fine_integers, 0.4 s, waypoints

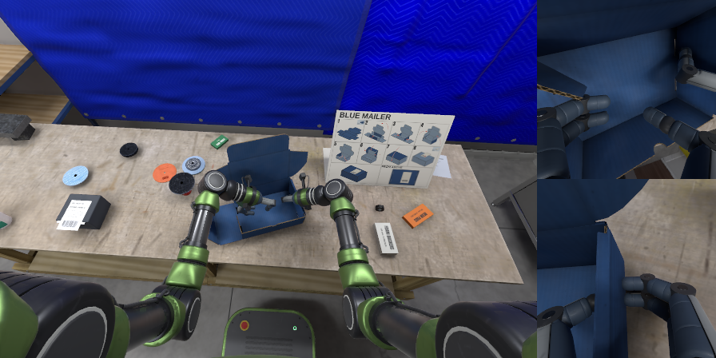R 587 -77 925, 50 25 -83, 35 -93 -7, 4, tips 0 -19 128, 12 2 128, -12 3 128. L 495 51 962, 5 -34 -94, -1 -94 34, 40, tips 0 29 129, 12 -28 131, -12 -29 131. Base. Head 3 57. Camera 103 3 1792, 54 3 -84, 5 -100 0
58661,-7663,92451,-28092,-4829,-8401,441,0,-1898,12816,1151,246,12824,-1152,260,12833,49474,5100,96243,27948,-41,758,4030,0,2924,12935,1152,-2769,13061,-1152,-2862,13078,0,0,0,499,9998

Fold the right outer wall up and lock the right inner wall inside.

58661,-7659,92458,-28026,-4819,-8363,0,0,-120,11738,1151,-1060,12015,-1152,-1045,12024,48996,4911,98137,27941,-47,751,4032,0,2902,12928,1151,-2788,13071,-1151,-2832,13068,13,8,1,504,9998
